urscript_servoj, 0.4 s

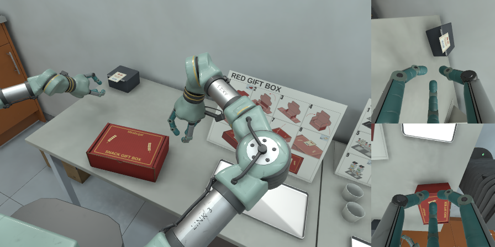R joints 122 36 -107 84 -94 109 43, 525 -198 193, -1 14 -99, -85 52 8, 21, tips 0 -18 146, 16 9 146, -16 9 147. L joints 89 45 -86 83 -134 50 40, 751 255 109, 80 -20 -56, 59 14 80, 30, tips 0 23 147, 19 -11 146, -20 -11 147. Torso joints 189. Base. Camera -18 -334 746, 72 17 -67, 29 -96 6
servoj([2.1286, 0.6303, -1.8703, 1.4743, -1.6438, 1.9006, 0.7453]) # right
rq_move(217) # right
set_thumb([0.000, -0.018, 0.146]) # right
set_index([0.016, 0.009, 0.146]) # right
set_middle([-0.016, 0.009, 0.147]) # right
servoj([1.5527, 0.7793, -1.5061, 1.4536, -2.3465, 0.8808, 0.6933]) # left
rq_move(202) # left
set_thumb([0.000, 0.023, 0.147]) # left
set_index([0.019, -0.011, 0.146]) # left
set_middle([-0.020, -0.011, 0.147]) # left
set_torso([0.189])
set_base([0.000, 0.000, 0.0000])

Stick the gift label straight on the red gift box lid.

servoj([2.1317, 0.6293, -1.8709, 1.4717, -1.6429, 1.9043, 0.7425]) # right
rq_move(218) # right
set_middle([-0.016, 0.010, 0.146]) # right
servoj([1.4724, 0.6470, -1.5619, 1.1068, -2.2977, 0.4663, 0.4996]) # left
set_index([0.020, -0.011, 0.147]) # left
set_middle([-0.020, -0.012, 0.146]) # left
set_torso([0.187])
set_base([0.000, 0.000, 0.0001])
